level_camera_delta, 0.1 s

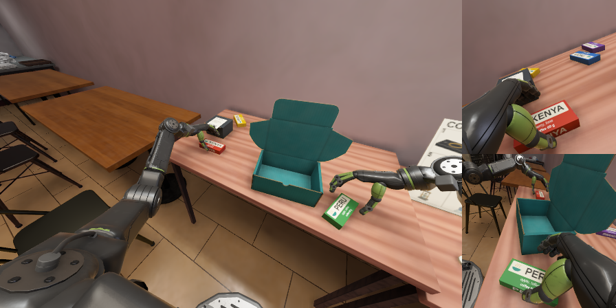R 370 423 284, -41 89 -20, -61 -11 78, 79, tips 15 0 124, 21 93 125, 4 95 125, -12 96 122, -27 87 109. L -96 446 638, 47 88 8, -48 33 -81, 82, tips 15 2 125, 21 -95 125, 4 -96 125, -12 -96 122, -28 -99 105. Base. Camera 491, 0 64 77, 100 0 0

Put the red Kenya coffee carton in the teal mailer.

R496525496499500500490t500506500i500493500m500495500r500495500l500493500 L502516502487500508493t500496500i500505500m500505500r500505500l501503502 B500500500
